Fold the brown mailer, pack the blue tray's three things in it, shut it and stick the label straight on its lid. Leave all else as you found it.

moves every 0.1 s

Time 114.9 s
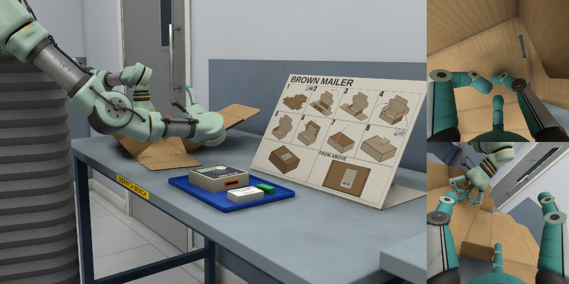C512 R476551600463494593589470534142t500418646i571541647m430542647e438538514 L439582638505600494448507585012t500496642i516491608m483491609e373527673

R479497495499500502500
R477496494499500502500 Lt500536514
R477496494498500503500
R476497494m497496500
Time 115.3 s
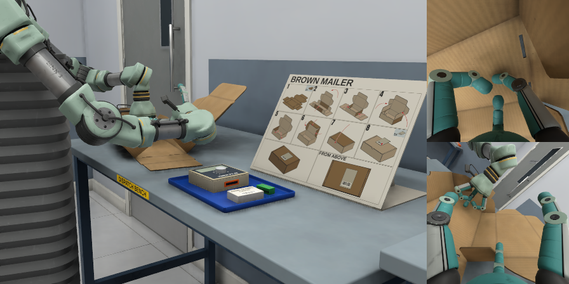C512 R469549598463495593590471534142t500418646i571541647m433544647e432544508 L439582638505600494448507585012t500496642i516491608m483491609e373527673

R476498494m496496499 Lt500536514
R476500494499499503500m495496499
R477502494499499503500m493496498 Lt500537514
R478504494499500504500m492496498
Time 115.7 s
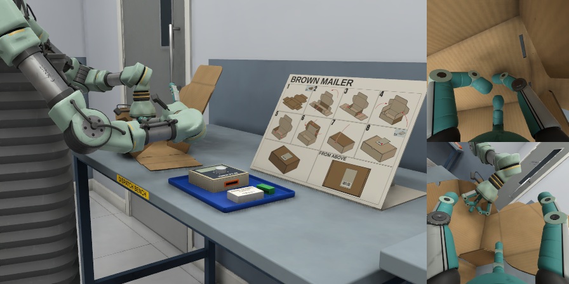C512 R462549596463495593590473534142t500418646i571541647m433541648e427548502 L439582638505600494448507585012t500496643i516491608m483491609e373527673

R479507495499500503500m491497498
R480509495m491497497
R484509496m490498497 Lt500537515
Rm490499496
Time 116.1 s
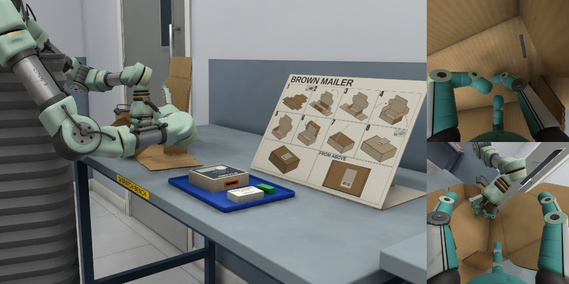C512 R456550594463495593590474534142t500418646i571541647m432539648e422551498 L439581638505600494448508585012t500496643i516491608m483491609e373527673

R495505500 Lt500538514
Rm490501496 Lt500540513
Rm489501495 Lt500540513
Rm489502495 Lt500541513
Rm489502495
R498504500499500501500m488502495
R495505498500500499500m488503495
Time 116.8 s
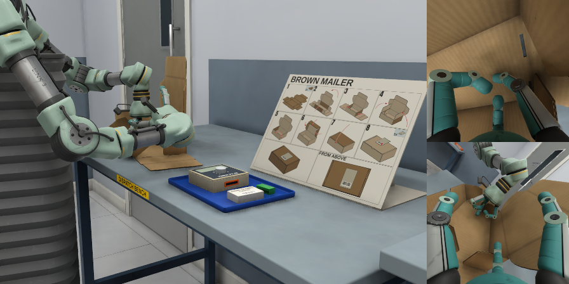C512 R456551594463494593590474534142t500418646i571541647m431539648e421552498 L439581637505600494448508585011t500497644i516491608m483491609e373527673

R493506497501500497500m488502494 Lt500540513
R492507497502500495500
R493508498502500494500m489501495
R493509498502500494500
